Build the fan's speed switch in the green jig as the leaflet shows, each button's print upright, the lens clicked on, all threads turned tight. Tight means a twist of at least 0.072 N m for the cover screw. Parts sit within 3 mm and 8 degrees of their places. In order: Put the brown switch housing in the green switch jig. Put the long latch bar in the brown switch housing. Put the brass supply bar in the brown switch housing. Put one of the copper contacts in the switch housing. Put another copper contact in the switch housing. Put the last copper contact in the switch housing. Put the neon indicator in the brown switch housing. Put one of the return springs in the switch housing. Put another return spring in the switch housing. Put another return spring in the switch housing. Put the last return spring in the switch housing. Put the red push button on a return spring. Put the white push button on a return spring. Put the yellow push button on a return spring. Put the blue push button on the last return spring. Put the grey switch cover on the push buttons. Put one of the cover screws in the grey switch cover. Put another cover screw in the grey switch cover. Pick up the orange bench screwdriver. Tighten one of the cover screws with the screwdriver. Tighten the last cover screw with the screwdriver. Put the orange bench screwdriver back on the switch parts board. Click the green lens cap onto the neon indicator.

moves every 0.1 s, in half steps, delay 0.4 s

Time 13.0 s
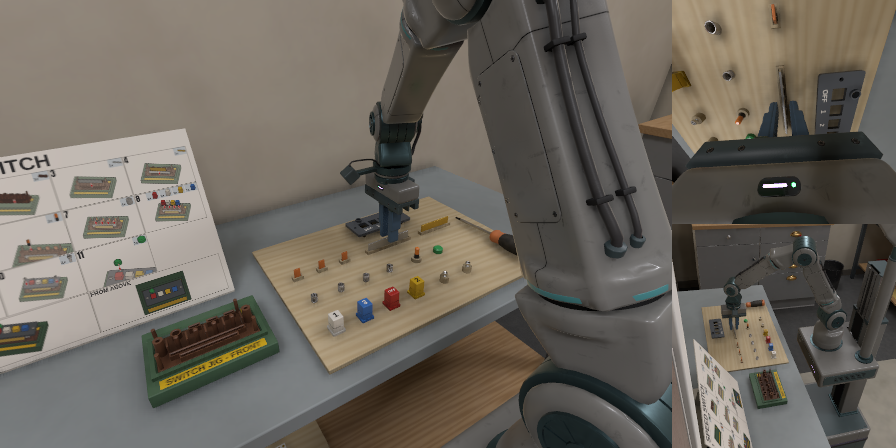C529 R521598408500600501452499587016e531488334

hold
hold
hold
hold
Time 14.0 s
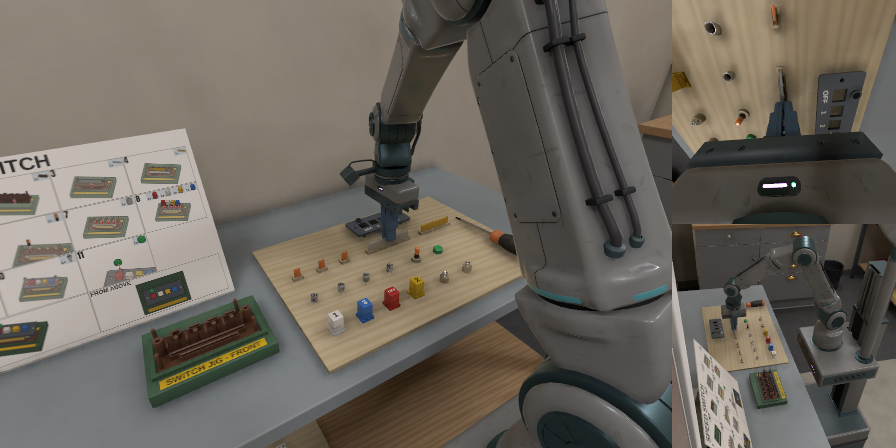C529 R521597408500600501451499587002e531488334

R428490431
R425498428
R426502430
R426502430
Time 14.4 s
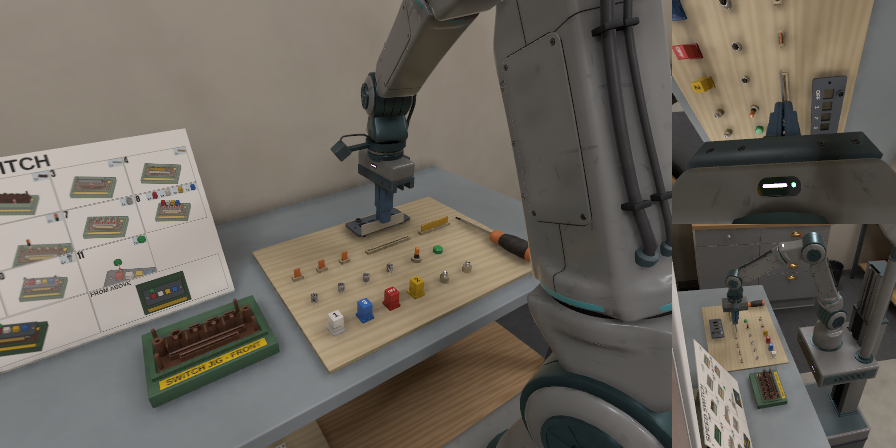C529 R516584403500600501452499587002e534484325

R428500429
R426500430
R426502430
R426502430
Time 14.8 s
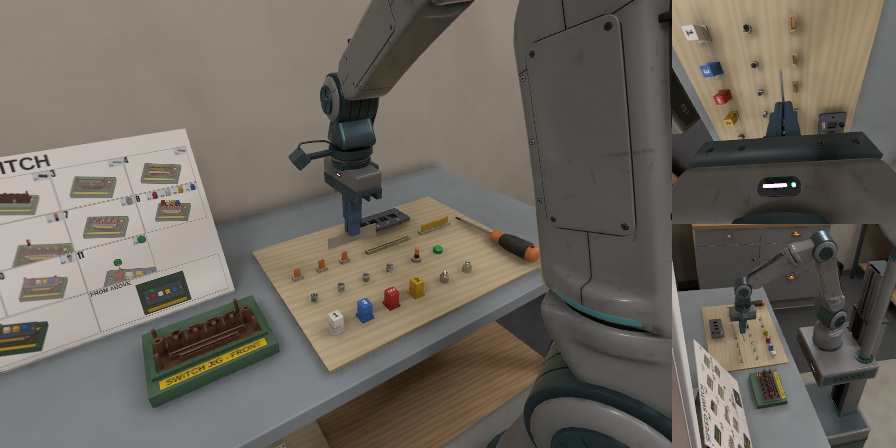C529 R500583388500600501452499587002e535481317

R426500430
R426500430e467506488
R428502429
R428502429
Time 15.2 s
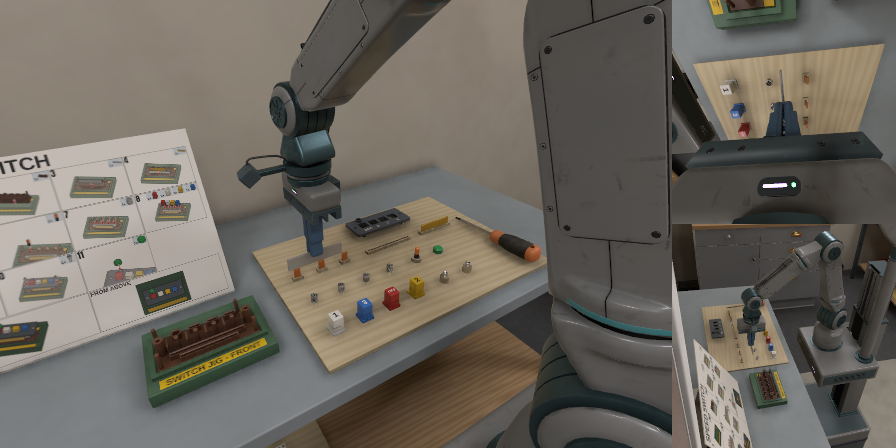C529 R484583373500600501452499588002e533481312

R427502432
R428506434
R438516442500500500500
R452528455
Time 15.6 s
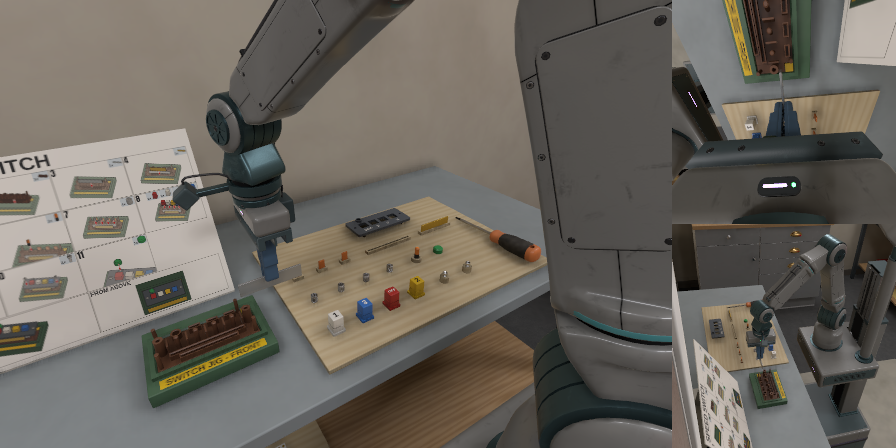C529 R467583358500600501452499587002e529481308

R473528474
R493522490
R504512498
hold
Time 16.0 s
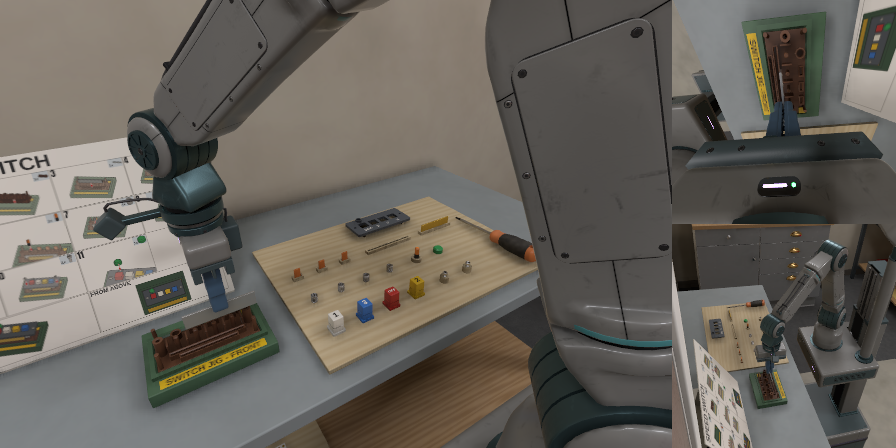C529 R454584345500600501452499588002e522483306

R501502497
hold
hold
hold
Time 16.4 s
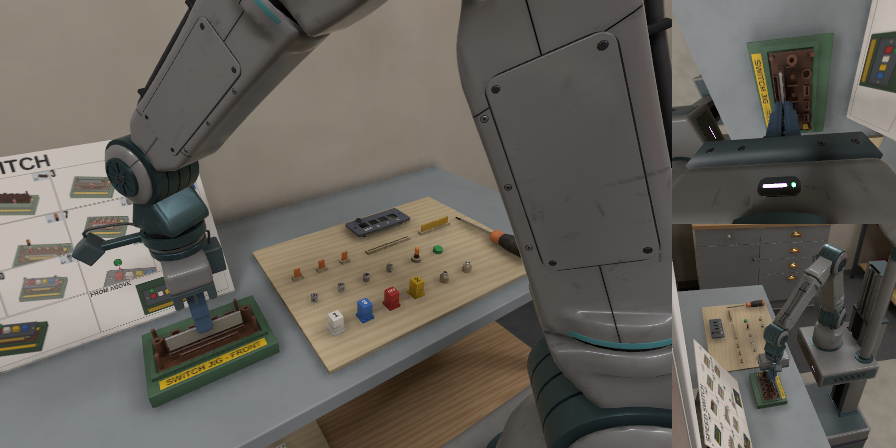C529 R449590341500600501452499588002e518485306

R502504499
R502508499
R502512499
R501512497
R501512497
R502512499
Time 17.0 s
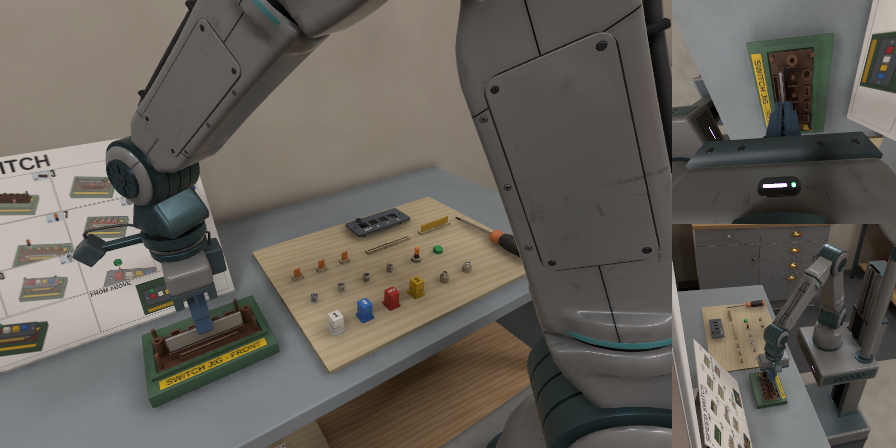C529 R449590341500600501452499588002e517485306

hold
hold
hold
R501502497500500500510
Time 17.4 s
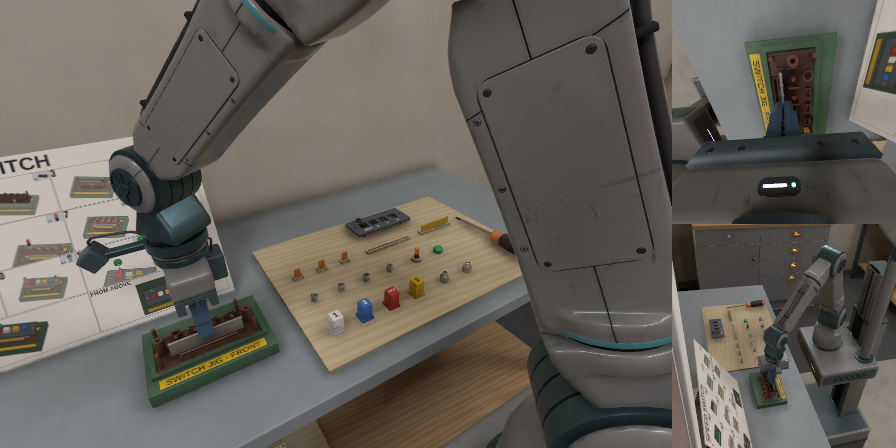C529 R449592341500600501452499588002e516485307

R503502496500500500507
hold
R501500497
hold
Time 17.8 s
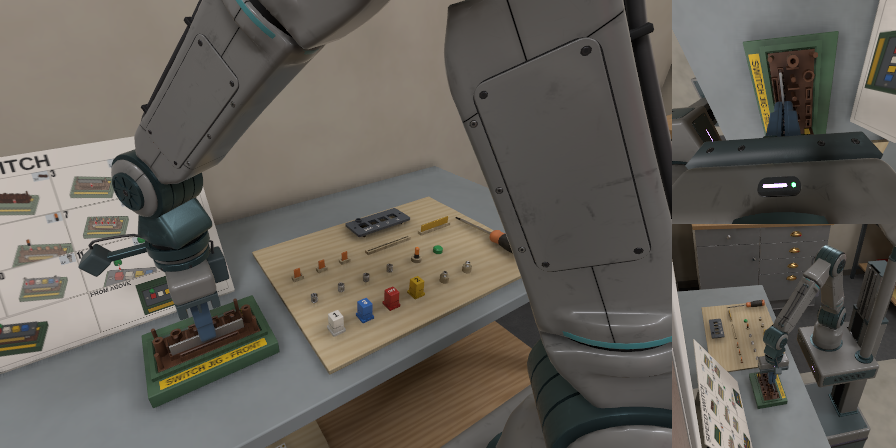C529 R449593341500600501452499588002e516485307

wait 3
R501488497
R505474502500502500500
R531472520500512500500
R556480543500524500540
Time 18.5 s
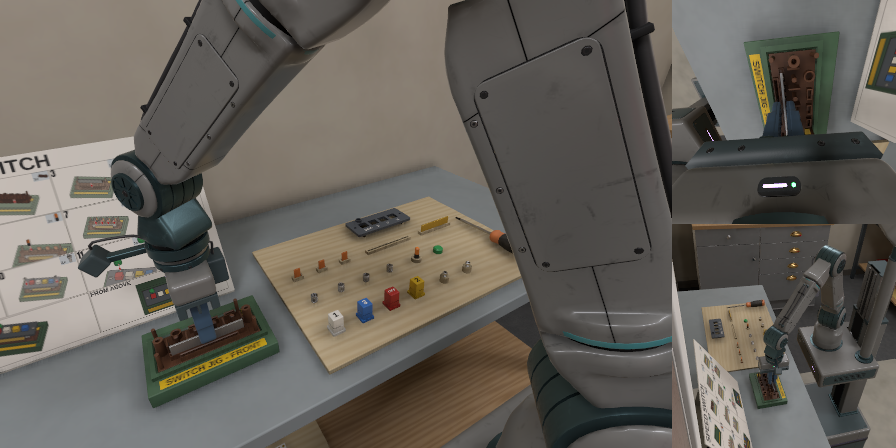C529 R449593340500600501452499588008e516485307

R574490556500532500540
R581496562500536500540
R585500564500538500540
R586502566500536500533
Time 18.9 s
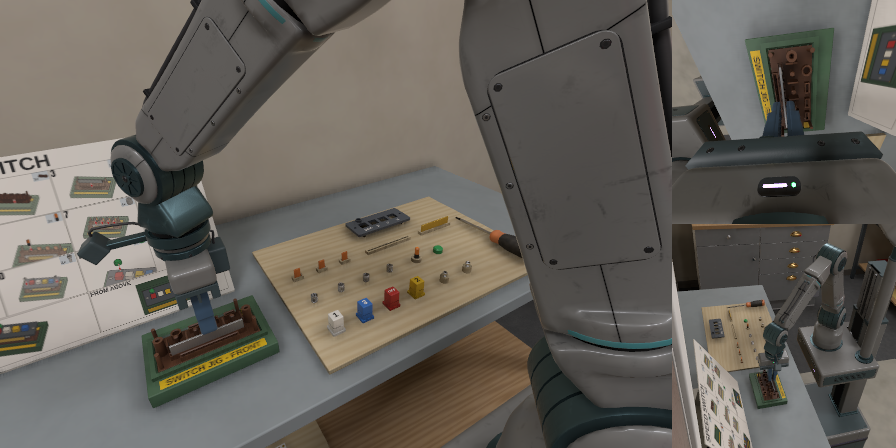C529 R451589342500600501455499589008e519484307

R585502564500536500500
R585500564500536500500e508500512
R583500565502536499500
R582500563502536499500
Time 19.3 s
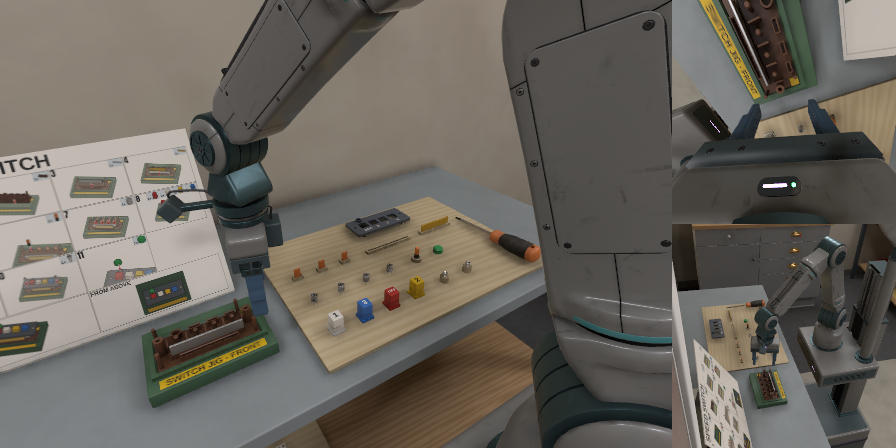C529 R468588356500600500479500598083e528481308

R585502564500538500500
R585502564500538500500
R583500565500536500500
R583500565502536499500
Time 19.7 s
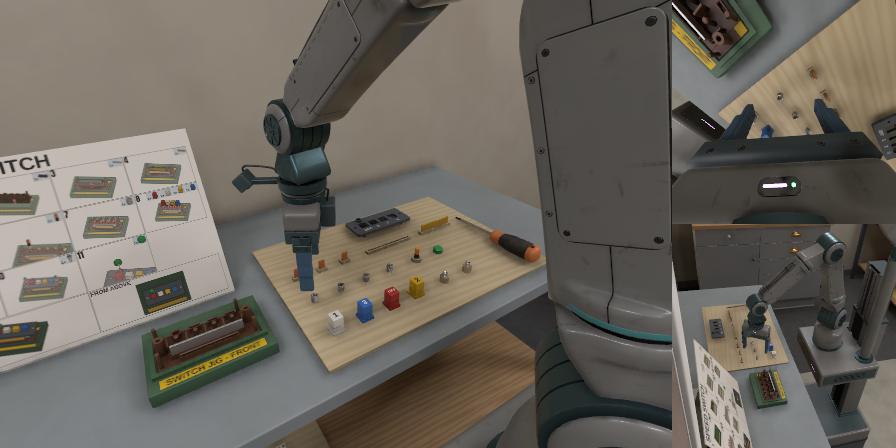C529 R486588371499600500506500600086e532481310

R585502564502536499500
R583502565500536500500
R583502565500536500500
R583500565500536500500
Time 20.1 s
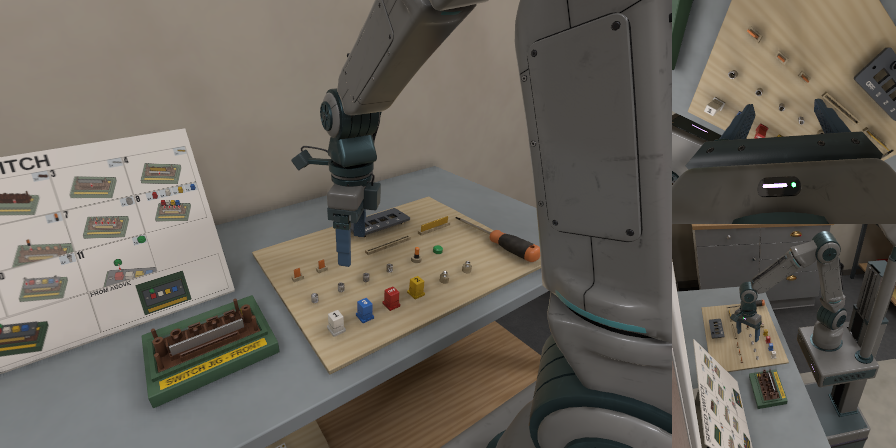C529 R504588385499600500534500594086e534481315

R585500564502536499500e483526558
R585502564502536499500
R582508563500536500500
R579514561500536500500
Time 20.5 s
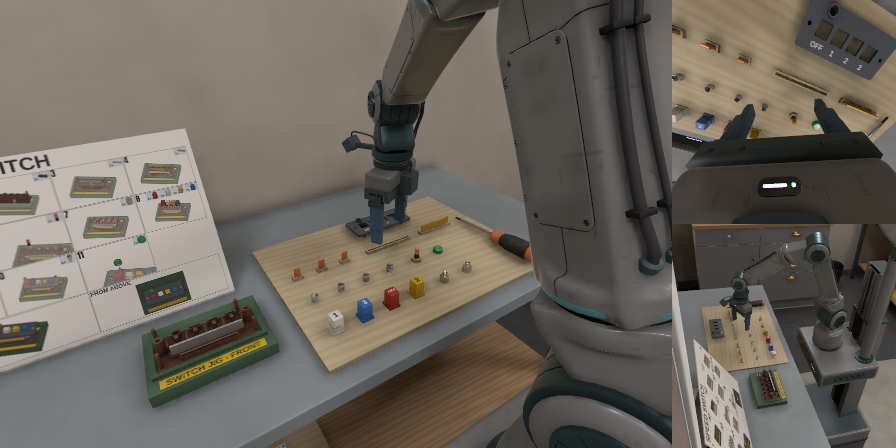C529 R522588400499600500558500582086e533484324

R560528546502530499500
R536536526502522499500
R516524510500512500500
R505508502
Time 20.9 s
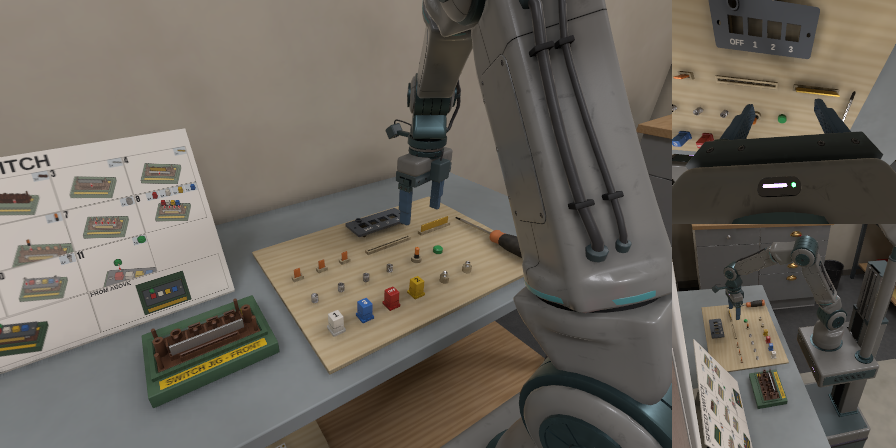C529 R540588414499600500578500563086e531489335

hold
hold
hold
hold
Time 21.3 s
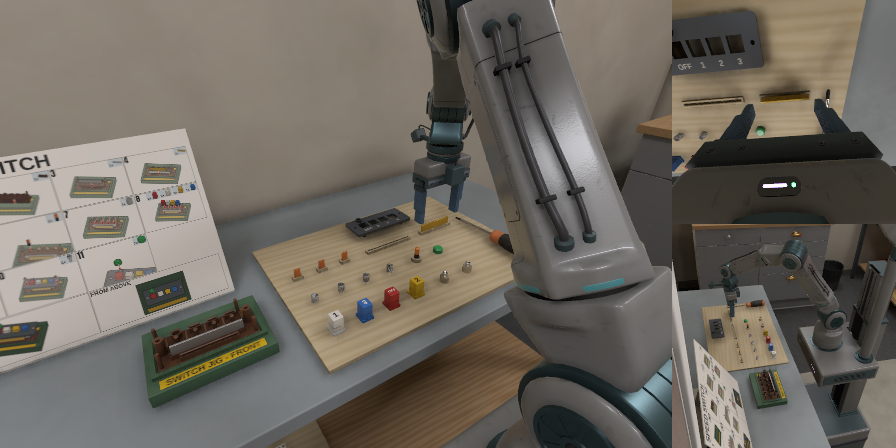C529 R549594422500600500587500549086e531494345

R502510499502500499500
R502518499
R502526499
R502530499
R502522499
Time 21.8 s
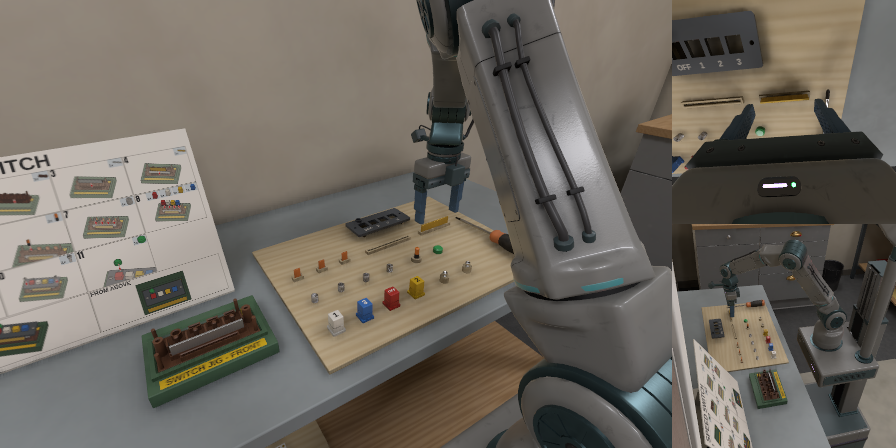C529 R549594422500600500587500549086e531494345

hold
R501500497
R501500497500500500460
R501500497500500500460
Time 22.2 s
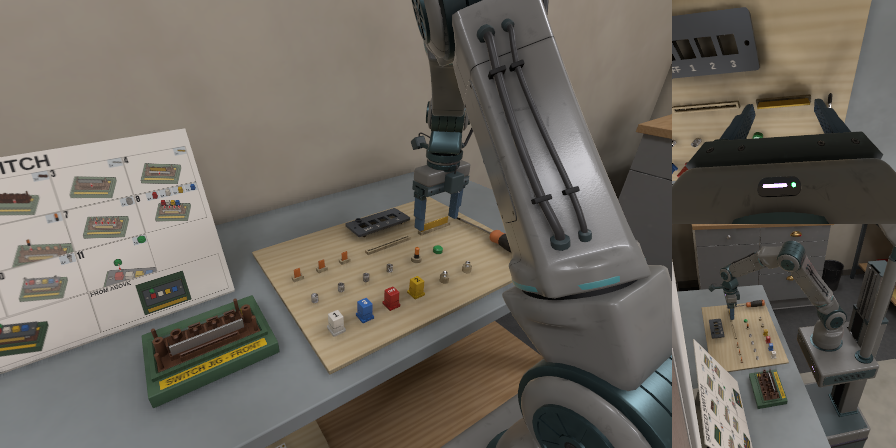C529 R549599422500600501587499549086e531495347

R501502497500500500490
R502500499500500500490
R500500500500500500490
hold
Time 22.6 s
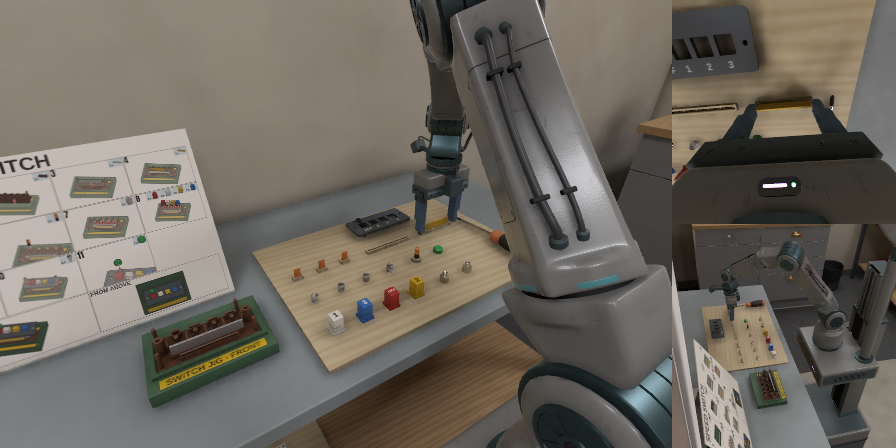C529 R549600422500600501587499549075e531496347

R501502497
hold
hold
hold
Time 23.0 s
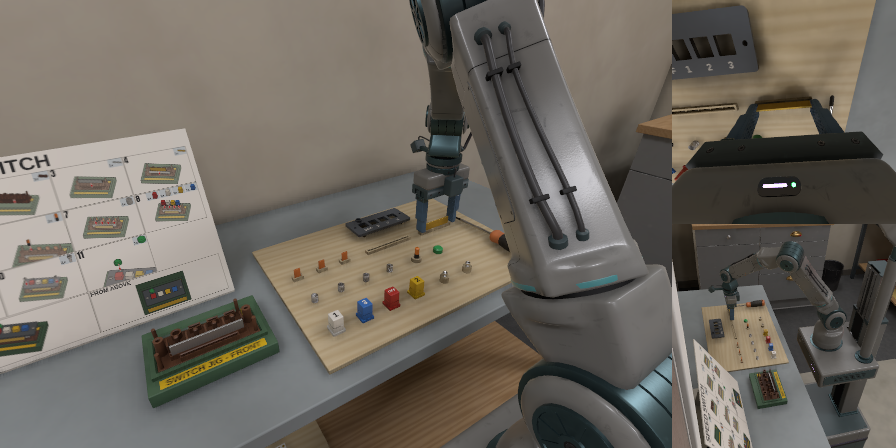C529 R549600422500600501587500549075e531496347

hold
R501484497
R498464496
R489440488
R474432475
R450448456e486474447
R429474437
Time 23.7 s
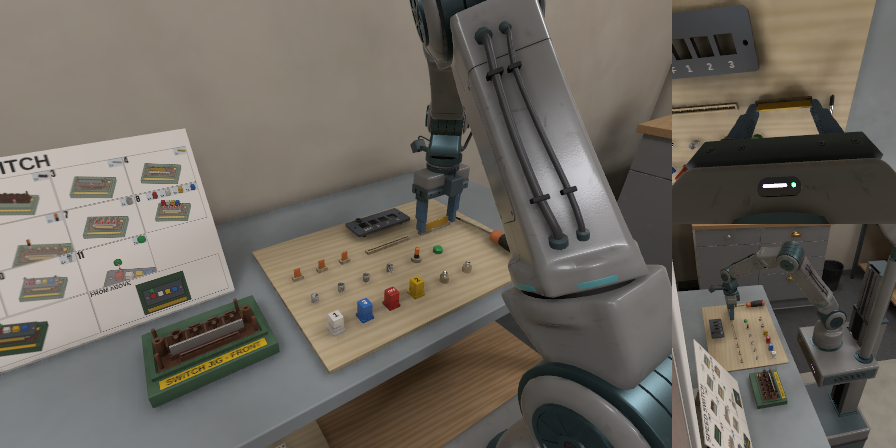C529 R549599422500600501587499549075e531495347

R417492430
R418498428
R419502429
R418502428
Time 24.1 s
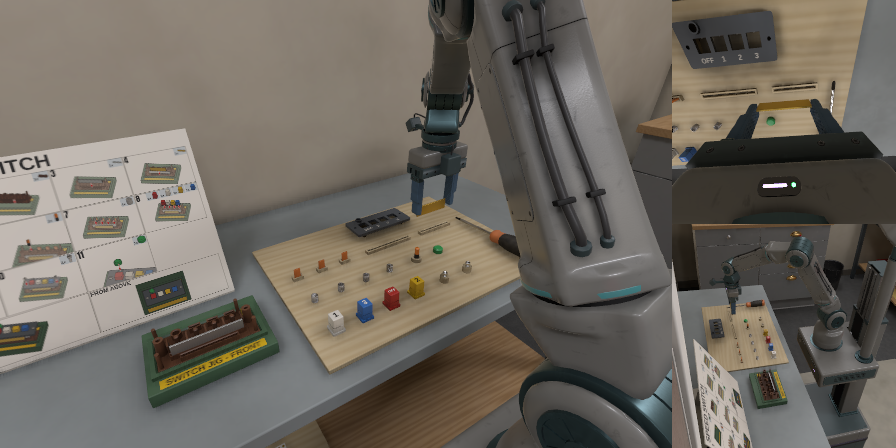C529 R543586417500600501587499549075e531489336

R418500428
R418500428
R419502429
R419502429
